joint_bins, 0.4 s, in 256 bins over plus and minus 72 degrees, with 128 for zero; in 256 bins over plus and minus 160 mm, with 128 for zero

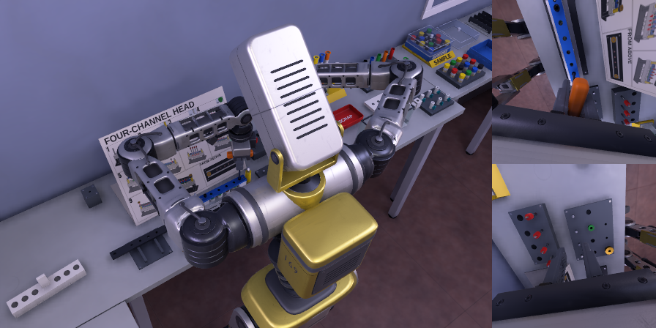R joints 97 64 -107 110 -91 79 -45, 407 -288 172, 0 0 -100, -100 -3 0, 27. L joints 83 7 -88 100 84 -92 -22, 350 -49 193, 0 0 -100, 90 -43 0, 15. Torso joints 473. Base. Camera -383 428 1216, 54 -37 -76, -53 -84 3

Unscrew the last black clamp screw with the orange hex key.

128 128 128 128 128 128 128 63 126 128 130 129 126 126 219 0 127 128 128 128
